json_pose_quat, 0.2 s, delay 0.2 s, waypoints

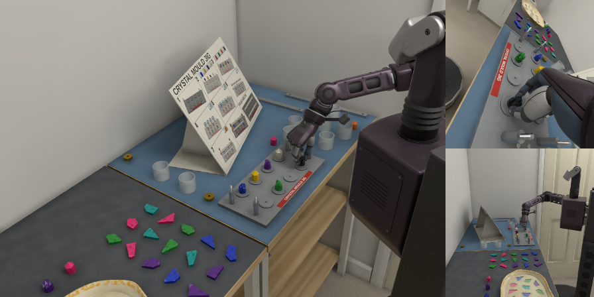R 427 -26 37, 0 0 -100, -17 99 0, 7, tips 13 26 104, 13 54 105, 6 38 53, -8 36 47, -18 35 43. Base. Camera -375 555 759, 76 -32 -57, -42 -90 -6
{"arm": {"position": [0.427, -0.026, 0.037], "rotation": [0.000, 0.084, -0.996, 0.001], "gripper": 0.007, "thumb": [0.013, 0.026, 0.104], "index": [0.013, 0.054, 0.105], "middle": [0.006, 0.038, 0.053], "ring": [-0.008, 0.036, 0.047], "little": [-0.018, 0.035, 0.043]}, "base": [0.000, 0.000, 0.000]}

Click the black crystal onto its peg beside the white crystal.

{"arm": {"position": [0.427, -0.026, 0.033], "rotation": [0.001, 0.083, -0.997, 0.002], "gripper": 0.000, "thumb": [0.015, 0.042, 0.099], "index": [0.015, 0.039, 0.100], "middle": [0.005, 0.038, 0.053], "ring": [-0.009, 0.035, 0.048], "little": [-0.018, 0.035, 0.044]}}
